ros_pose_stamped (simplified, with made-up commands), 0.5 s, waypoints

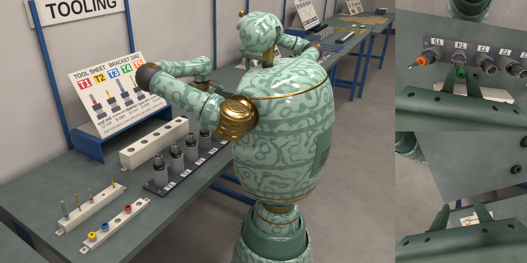R 371 -460 1068, 1 1 -100, 100 -4 1, 54. L 375 -17 1006, -1 0 -100, 8 100 0, 24. Base. Camera -358 976 1602, 53 -69 -48, -80 -59 -4
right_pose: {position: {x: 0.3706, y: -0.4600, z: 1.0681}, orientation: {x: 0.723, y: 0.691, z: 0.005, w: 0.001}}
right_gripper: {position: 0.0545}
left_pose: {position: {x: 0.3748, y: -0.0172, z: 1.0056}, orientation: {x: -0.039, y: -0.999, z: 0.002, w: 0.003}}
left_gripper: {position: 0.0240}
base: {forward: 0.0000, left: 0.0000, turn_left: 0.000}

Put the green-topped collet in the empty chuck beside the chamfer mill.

right_pose: {position: {x: 0.3706, y: -0.4593, z: 1.0684}, orientation: {x: 0.723, y: 0.691, z: 0.005, w: 0.001}}
left_pose: {position: {x: 0.3754, y: -0.0246, z: 1.0008}, orientation: {x: -0.039, y: -0.999, z: 0.006, w: 0.002}}
left_gripper: {position: 0.0000}
